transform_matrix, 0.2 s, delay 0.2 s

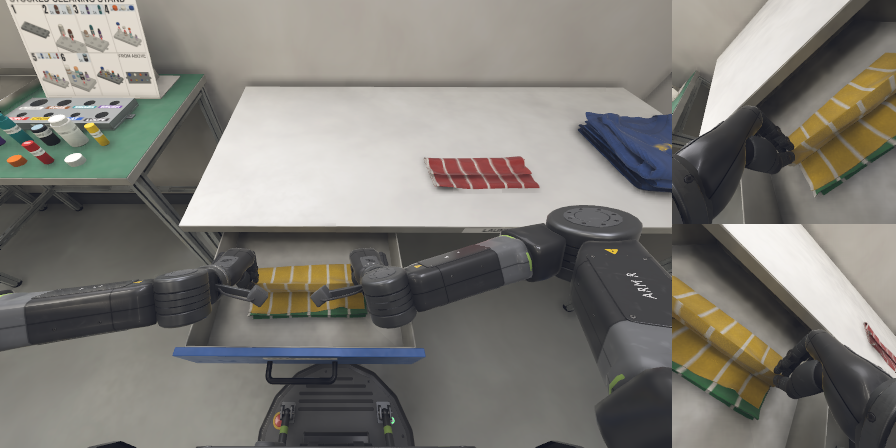R 364 -52 753, 4 0 -100, 99 11 4, 0, tips 15 35 125, 21 48 125, 4 49 125, -13 47 122, -28 49 109. L 363 199 754, 4 -1 -100, -99 10 -4, 0, tips 15 -34 125, 21 -47 125, 4 -48 125, -13 -47 122, -27 -49 109. Base. Head 0 47. Camera 126 1 1297, 59 0 -80, 0 -100 0
right matrix: -0.106 0.994 0.037 0.364 0.994 0.107 -0.004 -0.052 -0.008 0.036 -0.999 0.753; gripper: 0.000; thumb: 0.015 0.035 0.125; index: 0.021 0.048 0.125; middle: 0.004 0.049 0.125; ring: -0.013 0.047 0.122; little: -0.028 0.049 0.109
left matrix: -0.104 -0.994 0.038 0.363 -0.995 0.103 -0.007 0.199 0.003 -0.039 -0.999 0.754; gripper: 0.000; thumb: 0.015 -0.034 0.125; index: 0.021 -0.047 0.125; middle: 0.004 -0.048 0.125; ring: -0.013 -0.047 0.122; little: -0.027 -0.049 0.109
base: 0.000 0.000 0.000
head: 0.000 0.821

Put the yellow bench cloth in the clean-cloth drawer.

right matrix: -0.106 0.993 0.052 0.341 0.994 0.106 -0.006 -0.052 -0.011 0.051 -0.999 0.732; thumb: 0.016 0.045 0.122; index: 0.020 0.043 0.123; middle: 0.005 0.047 0.124; ring: -0.013 0.048 0.122; little: -0.028 0.050 0.109
left matrix: -0.104 -0.993 0.052 0.340 -0.995 0.105 0.000 0.200 -0.005 -0.052 -0.999 0.732; thumb: 0.015 -0.047 0.122; index: 0.020 -0.043 0.123; middle: 0.005 -0.046 0.124; ring: -0.013 -0.048 0.122
